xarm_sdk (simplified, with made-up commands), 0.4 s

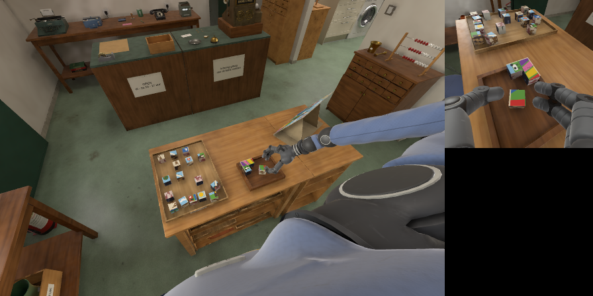R 536 -537 106, 40 58 -71, 82 -57 1, 53, tips 0 -38 162, 15 37 163, -15 37 164. Base. Head -28 50. Camera 121 -47 959, 57 -30 -77, -47 -88 0
arm.set_servo_cartesian([536.2, -537.4, 105.6, 179.6, -44.6, 55.9])
arm.set_gripper_position(294)
arm.move_thumb(0.0, -38.2, 161.5)
arm.move_index(15.2, 36.9, 163.4)
arm.move_middle(-15.2, 37.0, 163.5)
base.move(0.0, 0.0, 0.0)
head.move(-27.9, 50.1)

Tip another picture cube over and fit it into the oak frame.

arm.set_servo_cartesian([536.7, -534.3, 102.2, 180.2, -15.9, 56.3])
arm.move_index(15.2, 37.2, 163.5)
arm.move_middle(-15.2, 37.3, 163.4)
